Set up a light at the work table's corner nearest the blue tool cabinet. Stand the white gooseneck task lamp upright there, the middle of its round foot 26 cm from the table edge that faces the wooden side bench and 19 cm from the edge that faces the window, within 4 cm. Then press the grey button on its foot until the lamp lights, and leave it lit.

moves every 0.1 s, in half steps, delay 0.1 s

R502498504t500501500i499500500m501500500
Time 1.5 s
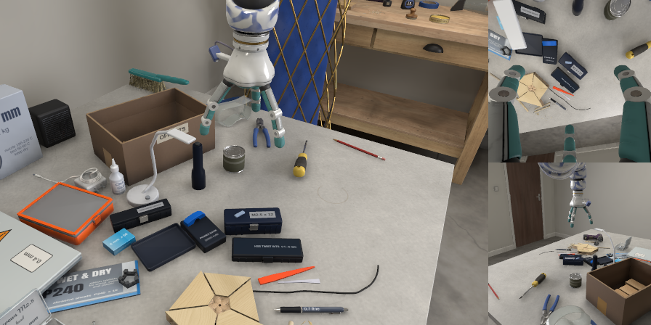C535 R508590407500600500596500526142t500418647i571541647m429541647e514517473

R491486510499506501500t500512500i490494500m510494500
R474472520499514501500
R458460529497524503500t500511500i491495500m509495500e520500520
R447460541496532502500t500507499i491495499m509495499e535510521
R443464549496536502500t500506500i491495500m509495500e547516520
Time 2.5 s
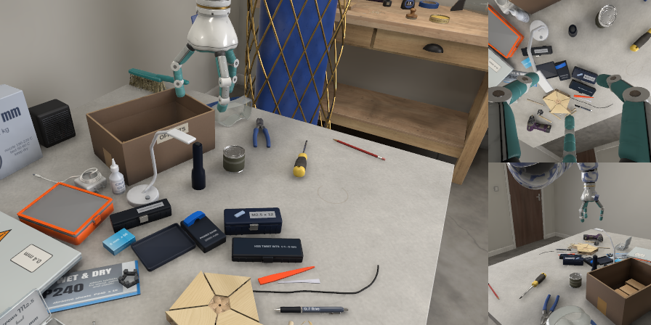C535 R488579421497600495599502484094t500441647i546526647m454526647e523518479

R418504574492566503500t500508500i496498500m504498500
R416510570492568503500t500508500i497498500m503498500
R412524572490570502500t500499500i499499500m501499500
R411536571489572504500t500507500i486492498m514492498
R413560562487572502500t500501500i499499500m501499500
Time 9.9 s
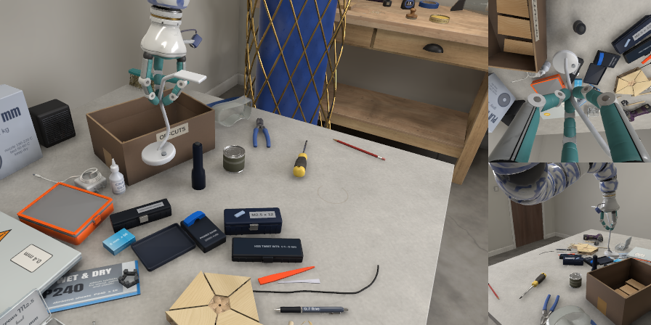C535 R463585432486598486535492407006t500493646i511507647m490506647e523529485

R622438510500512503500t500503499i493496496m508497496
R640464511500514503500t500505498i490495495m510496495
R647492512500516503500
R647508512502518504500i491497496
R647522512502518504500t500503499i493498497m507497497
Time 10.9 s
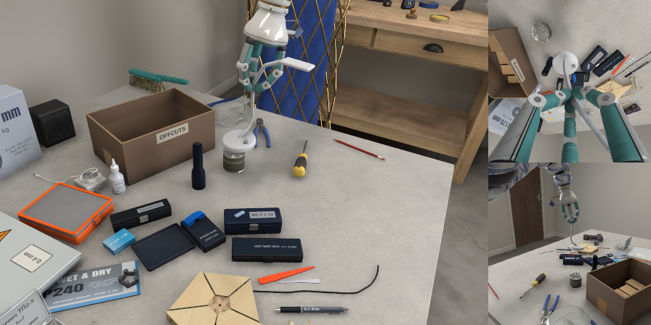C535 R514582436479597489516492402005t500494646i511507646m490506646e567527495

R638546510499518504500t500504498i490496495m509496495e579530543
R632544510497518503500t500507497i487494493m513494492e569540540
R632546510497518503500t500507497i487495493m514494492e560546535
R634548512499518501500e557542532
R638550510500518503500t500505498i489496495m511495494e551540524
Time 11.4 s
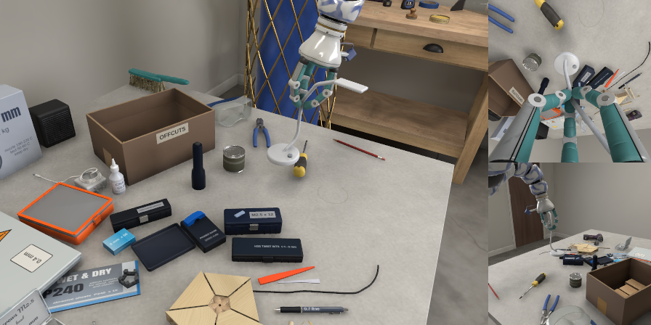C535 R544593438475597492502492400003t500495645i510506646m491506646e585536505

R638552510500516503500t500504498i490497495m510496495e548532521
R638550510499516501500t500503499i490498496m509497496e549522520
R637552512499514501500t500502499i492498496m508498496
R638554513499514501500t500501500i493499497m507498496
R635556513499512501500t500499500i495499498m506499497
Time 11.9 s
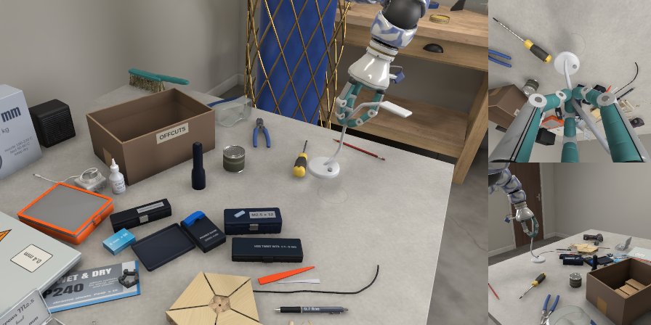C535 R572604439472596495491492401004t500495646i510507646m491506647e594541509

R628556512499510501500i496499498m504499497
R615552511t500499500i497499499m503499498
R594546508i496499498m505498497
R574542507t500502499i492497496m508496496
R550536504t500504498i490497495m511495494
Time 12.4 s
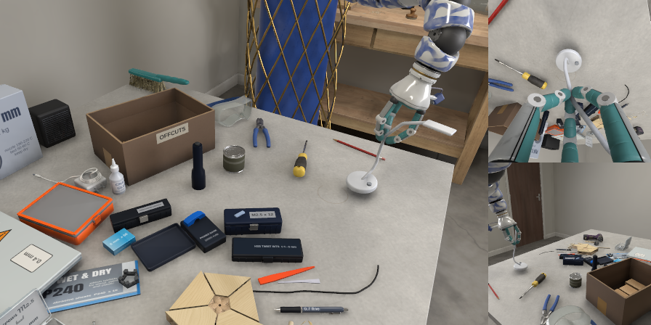C535 R595615441470595496486491401005t500493646i511506646m490507646e599544507

R530532505t500505498i489497495m511495494
R514522505
R507514504i490498496
R503508503t500503499i491498496m508497496
Rt500502499i492499497m507497497
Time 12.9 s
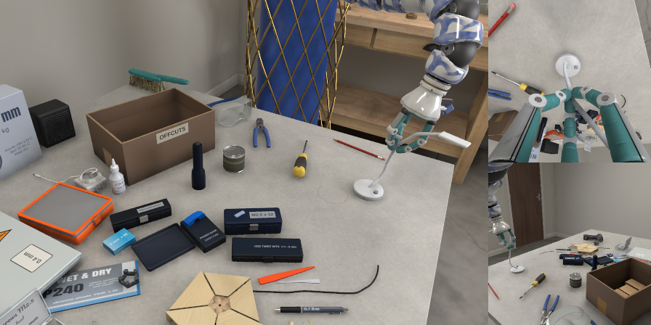C535 R601620441471596496485491401003t500495646i510506646m491506646e598545506

Rt500501499i493499497m506498497
Rt500500499i494500498
Rt500499500i495499498m505499498
Rt500501500i492498497m508498497
R500504503i495499498m505498498
Rt500501500i499500500m501500500
Rt500498500i502501500m499501500
R500502503t500496500i504502500m497502500
Rt500489500i508504500m493504499
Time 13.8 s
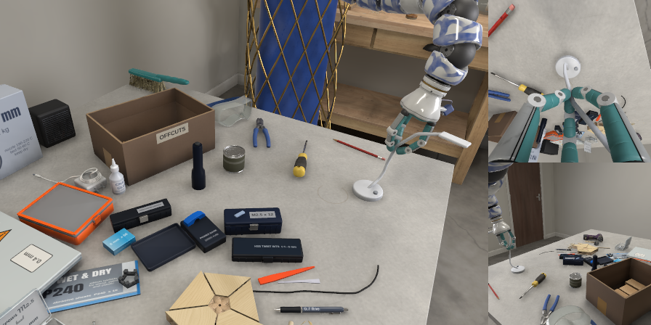C535 R601621441471596496485491401007t500492646i511507646m489506646e598545506

Rt500481500i513507501m487508500
Rt500486500i508505500m490506500
Ri505503501m495503501
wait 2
R500498506t500500501
R500500516e499496513
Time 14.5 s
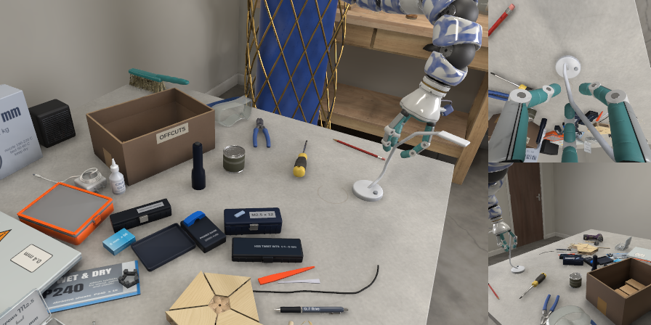C535 R601621441471596496486491401034t500476646i522513647m479512647e598545506

R496500529500500497500e505500531
R489502546501502493500
R474502557503504484500
R450504560507508474500
R429512560511512464500
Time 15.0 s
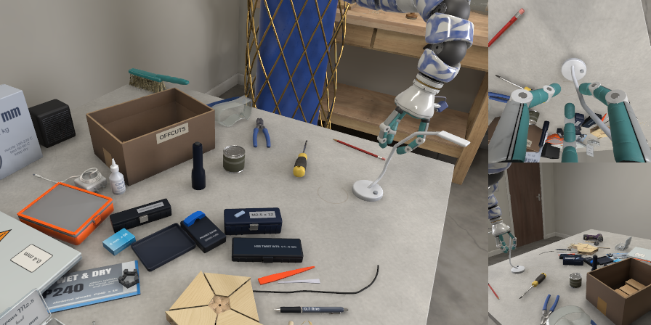C535 R599621447475597497485492401034t500476647i522513647m479512647e599546513

R413514541513514455500
R405518520515516449500
R409520491517516448500e386524442
R424524468518516449500e366536419
R440522450517514451500e351540403
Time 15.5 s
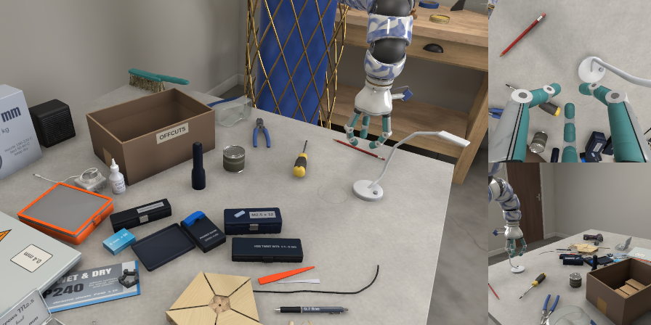C535 R582626454509599508475510404034t500476647i522513647m479512647e582550512

R464520438517512454500e348536403
R482522439517512456500e348530406
R499522443516510458500e355524414
R507518453513510464500
R516518466512508471500
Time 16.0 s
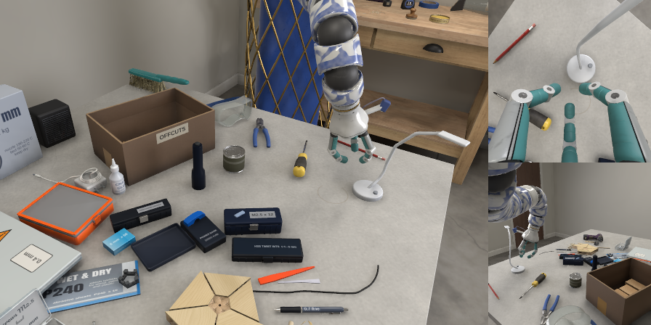C535 R577630443536592516473527408034t500476647i522513647m479512647e558555496

R523516477511508475500e412510451
R526516477509506478500e418508454
R526518480509506478500e413502450
R527518481509506478500e415494448
R529522488510506480500e423492442
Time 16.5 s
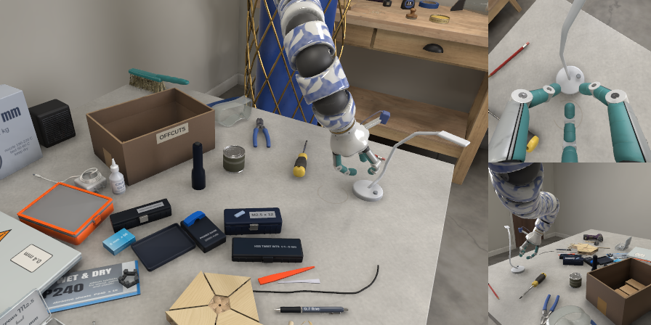C535 R582634436554581521475540412034t500476647i522513647m479512647e535556483

R537524495510506480500e440492444
R538526499510506480500e454492440
R538524499509508481500
R534520504509506484500
R527514503
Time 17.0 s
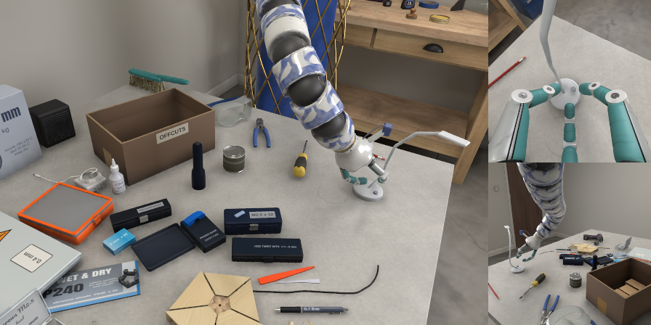C535 R589639434566571524478549416034t500476647i522513647m479512647e527555472

R517508505502502494500
hold
hold
R500498503
hold
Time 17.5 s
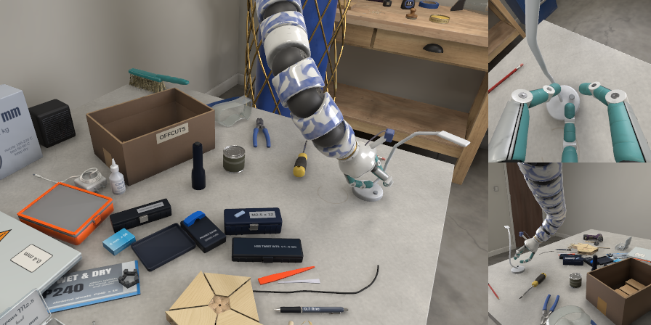C535 R592640435569568525479552417034t500476647i522513647m479512647e527556471

hold
hold
hold
R499498504
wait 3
R504502504t500503500i497498500m502499500
R507506507t500506500i495497500m505497500
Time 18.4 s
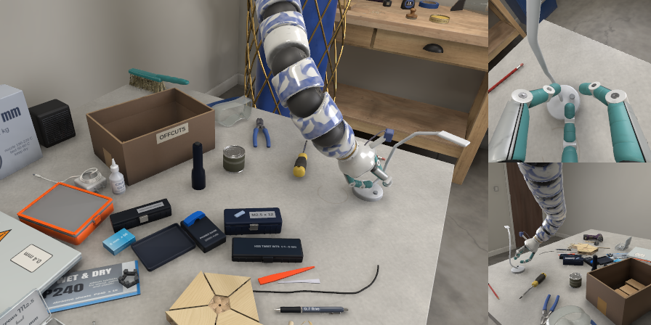C535 R591640435569568525478552417034t500476647i522513647m479512647e527556472

R510510506
R512514508t500506500i495497500m505497500
R513518506t500506500i495497500m505497500
R512522505t500506500i495497500m505497500
R512524505t500506500i495497500m505497500
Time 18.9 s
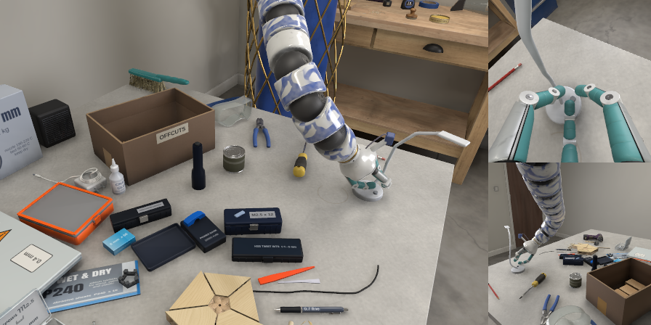C535 R593644436569568525479552417017t500485647i515509647m485508647e528557471

R507526504t500506500i495497500m505497500
R506526505t500506500i495497500m505497500
R502524504t500506500i495497500m505497500
R502518504t500505499i494497499m505497499
R503508503t500502499i496498499
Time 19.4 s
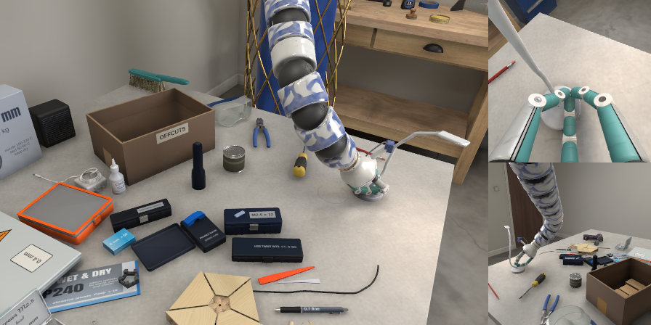C535 R594649436569568524479552417000t500493648i508505648m494503647e532558468

R504496501t500506497i494496496m505498497e506474476
R502484504m504499498e495448461
R493466502e483420447
R484450497t500505497i495497497m504499498
R477444499
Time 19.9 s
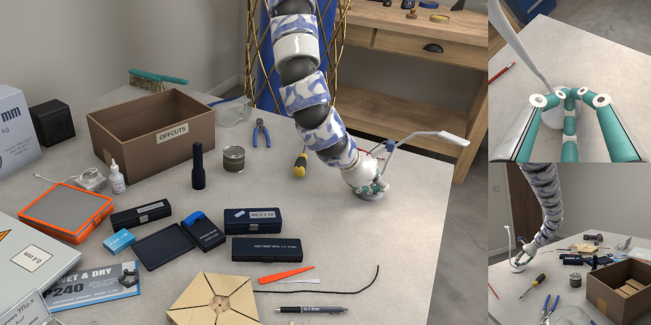C535 R594647436569568524478552417000t500493647i507504647m494504647e532551463

R484454497t500504498
hold
hold
hold
Rm504498498
hold
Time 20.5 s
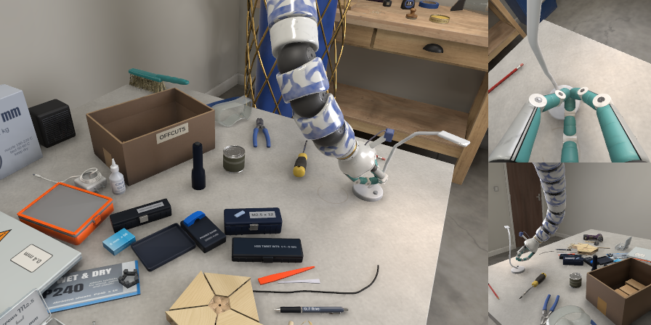C535 R592640435569568524478552417000t500493647i507504647m494504646e529539457

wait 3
R483488495t500503498i496497498m503499498
R462474488t500489501i507504501m491505501
R436456478t500472502i527515502m472517502
R420440472t500456500i533519501m466520501
R413426468t500465499i533519499m467519499
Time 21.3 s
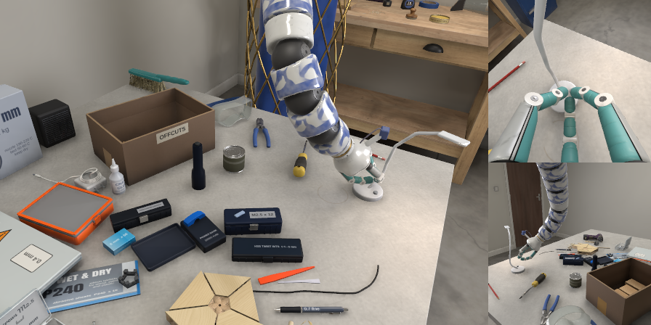C535 R585637433569568524478551417030t500476649i519511648m480512648e523534454

R416420471t500478498
R425424476
R435430477t500497499
R451444483m499500500
R467460492
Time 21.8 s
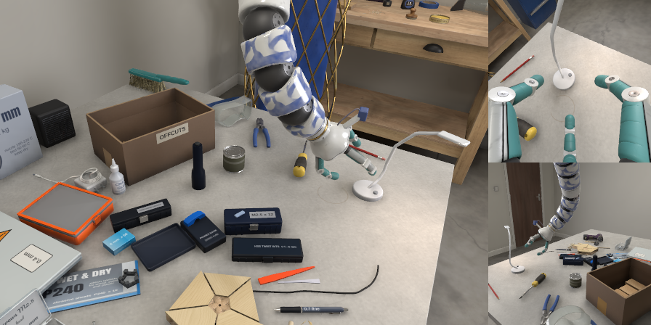C535 R569622427569568524478551417090t500447647i546526647m454527646e512519449

R483474495
R493484499
hold
hold
hold
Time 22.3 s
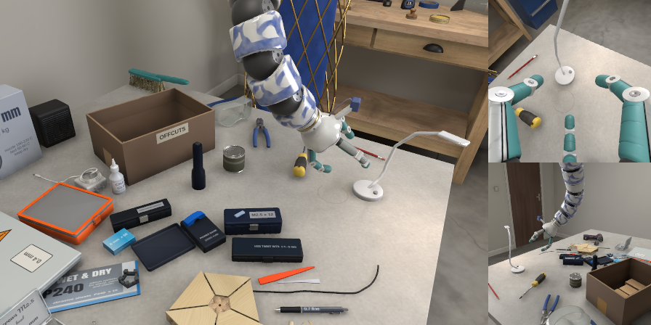C535 R566618425569568524478551417091t500447646i546526647m454527647e511516448

hold
hold
hold
hold
hold
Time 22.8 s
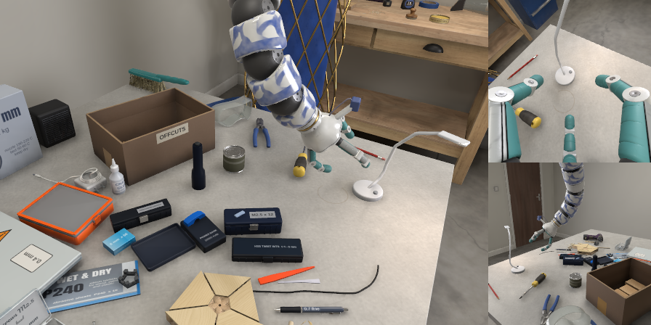C535 R566618426569568525478552417091t500447646i546526647m454527647e511516448

hold
hold
hold
hold
hold
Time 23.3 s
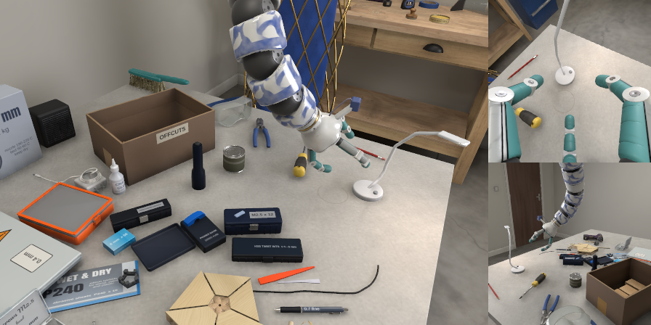C535 R566618426569568525478552417091t500447646i546526647m454527647e511516448

hold
hold
hold
hold
hold
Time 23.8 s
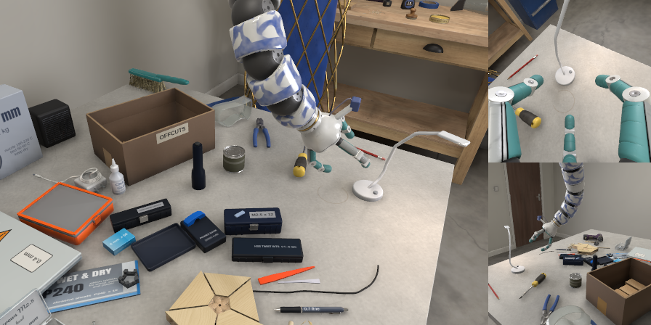C535 R566618426569568525478552417091t500447646i546526647m454527647e511516448

done
